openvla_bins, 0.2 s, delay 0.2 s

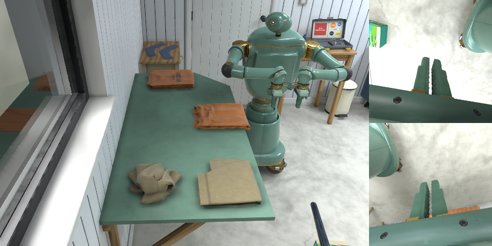R 543 -108 1876, 0 84 55, -1 55 -84, 6. L 693 -107 1872, -1 84 54, 2 -54 84, 6. Base. Camera 1039, 0 -83 -55

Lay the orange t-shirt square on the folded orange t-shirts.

127 129 127 129 123 127 19 127 127 129 129 123 127 19 128 128 128
